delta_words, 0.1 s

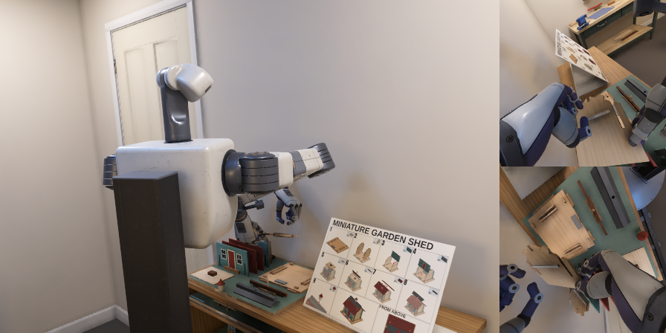R 7 492 1530, 46 35 81, -9 93 -36, 0, tips 16 40 124, 24 55 126, 7 54 125, -10 42 56, -22 42 51. L 104 466 1526, -15 97 -17, -65 3 76, 7, tips 17 -31 106, 18 -63 108, 6 -43 74, -10 -40 66, -21 -40 59. Base. Camera 668, -1 15 99, 100 7 0

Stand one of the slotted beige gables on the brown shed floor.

R right 0 tipaway 0t502523489i497487495m498489494r500499500l500500500 L right 5 up 35 away 5 close 1t500501500i500500500m500500500r500500500l500500500 B500500500
